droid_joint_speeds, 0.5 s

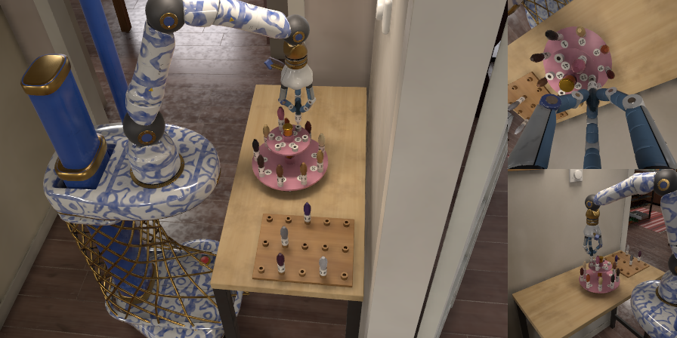R joints -25 16 -3 102 1 62 -12, 458 163 1046, 0 0 -100, 83 56 0, 13, tips 0 -14 146, 13 7 146, -13 7 146. Torso joints 540. Base. Camera 601 -1028 2070, -16 67 -73, 99 15 -9

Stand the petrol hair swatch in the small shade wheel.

[0.00, 0.01, 0.00, 0.03, 0.00, -0.05, 0.00, 1.00, 0.000, 0.000, 0.000, 0.000, 0.000, 0.000, 0.000, 0.000, 0.000, 0.000, 0.000, 0.000, 0.000]
